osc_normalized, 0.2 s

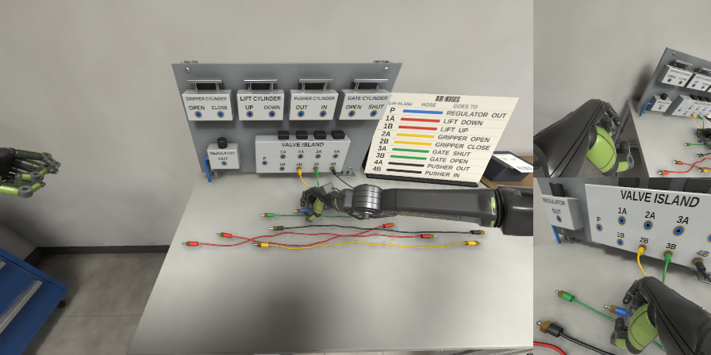R 509 -128 850, -3 51 -86, 100 8 1, 15, tips 17 26 106, 17 68 108, 7 44 74, -10 41 66, -21 39 59. L 406 432 1088, 14 -78 -62, -98 -17 -1, 15, tips 17 -25 107, 17 -68 108, 6 -44 74, -10 -40 66, -21 -39 60. Base. Camera 106 0 1342, 76 -1 -65, -2 -100 0

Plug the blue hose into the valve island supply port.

[0.001, 0.011, -0.032, -0.002, 0.002, 0.014, 0.84, 0.006, 0.037, -0.005, 0.000, -0.031, 0.000, 0.000, 0.000, 0.000, 0.000, 0.000, 0.000, 0.000, 0.000, 0.000, -0.004, -0.001, 0.002, 0.000, 0.000, 0.000, 0.68, 0.000, 0.000, 0.000, 0.000, 0.000, 0.000, 0.000, 0.000, 0.000, 0.000, 0.000, 0.000, 0.000, 0.000, 0.000, 0.000, 0.000, 0.000]
